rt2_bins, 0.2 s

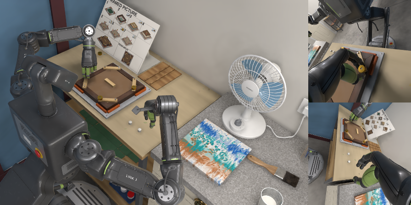R 332 -238 196, 0 0 -100, 49 87 0, 31, tips 15 24 124, 23 70 125, 6 70 125, -10 41 66, -21 39 59. L 410 294 62, 0 -1 -100, 65 76 0, 19, tips 14 -29 124, 24 -65 126, 5 -60 125, -9 -40 58, -21 -40 53. Base. Camera -358 -825 1191, 55 46 -70, 70 -71 8

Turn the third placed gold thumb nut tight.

0 128 128 128 128 128 128 173 128 128 128 128 128 128 128 128 128 128 128 128 128 128 128 128 128 128 128 128 125 185 128 131 128 128 125 128 128 125 128 128 128 128 128 128 128 128 128 128
